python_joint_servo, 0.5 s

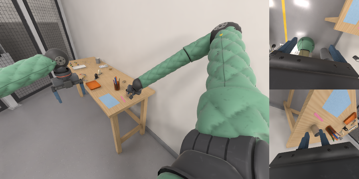R joints -39 118 10 121 41 -40 -54, 714 -514 138, 61 -14 -78, 60 73 33, 34. L joints 87 19 -76 102 90 -103 82, 705 -93 318, 0 0 -100, 0 -100 0, 110. Torso joints 736. Camera 132 -63 665, 64 -54 -55, -64 -77 0
right.servo_j([-0.678, 2.058, 0.172, 2.118, 0.712, -0.705, -0.944])
right.gripper.move(0.034)
left.servo_j([1.517, 0.337, -1.323, 1.783, 1.562, -1.805, 1.438])
left.gripper.move(0.110)
torso.move(0.736)

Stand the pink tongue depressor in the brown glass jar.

right.servo_j([-0.951, 2.171, 0.281, 2.007, 0.324, -0.705, -1.019])
left.servo_j([1.518, 0.336, -1.322, 1.784, 1.563, -1.805, 1.440])
